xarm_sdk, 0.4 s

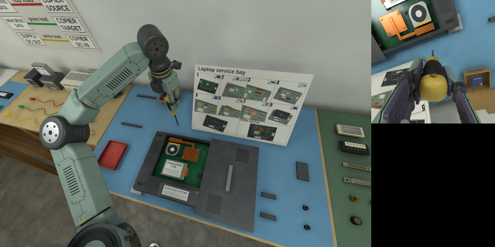R 708 0 1081, 0 0 -100, 35 94 0, 31. Base. Camera 342 -226 1562, 50 25 -83, 28 -95 -12
arm.set_servo_cartesian([708.2, 0.1, 1080.6, -179.9, 0.2, 159.8])
arm.set_gripper_position(218)
base.move(0.0, 0.0, 0.0)

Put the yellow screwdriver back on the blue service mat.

arm.set_servo_cartesian([750.1, 19.6, 1080.5, -180.3, 0.3, 126.9])
arm.set_gripper_position(0)
